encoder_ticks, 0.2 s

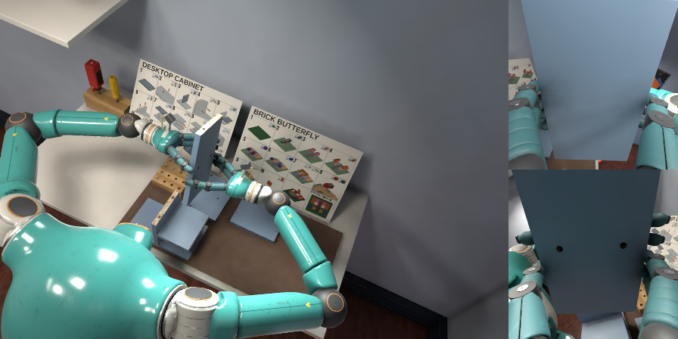R joints 57 73 -42 117 -13 37 -153, 408 -56 342, 0 100 0, 94 0 -34, 126, tips 0 -78 144, 12 75 146, -12 75 145. L joints 75 61 -54 115 -18 21 -145, 424 -49 383, 2 -100 3, -94 -1 33, 126, tips 0 83 142, 12 -80 144, -12 -79 144. Torso joints 469. Base. Camera -193 -351 1284, 58 14 -80, 41 -90 13
2694,2879,1571,3374,1899,2470,311,126,0,-78,144,12,75,146,-12,75,145,2902,2742,1434,3357,1842,2290,400,126,0,83,142,12,-80,144,-12,-79,144,469,0,0,2048

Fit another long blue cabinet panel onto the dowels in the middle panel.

2694,2879,1571,3374,1899,2470,311,120,0,-31,151,12,43,153,-12,41,152,2903,2740,1432,3357,1840,2288,401,124,0,72,146,12,-66,147,-12,-68,147,469,0,0,2048
